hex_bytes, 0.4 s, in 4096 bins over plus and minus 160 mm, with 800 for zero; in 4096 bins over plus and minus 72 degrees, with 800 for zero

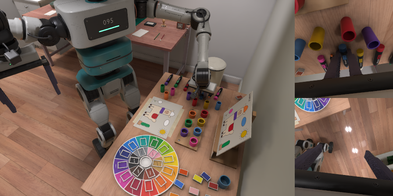R -377 423 438, 0 100 0, -81 0 -59, 128. L 301 741 780, 25 87 43, -86 0 50, 19. Base. Camera 759, -2 70 72, 100 2 0

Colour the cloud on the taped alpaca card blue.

80080080080080080000080284968280B88581BFF4800800800
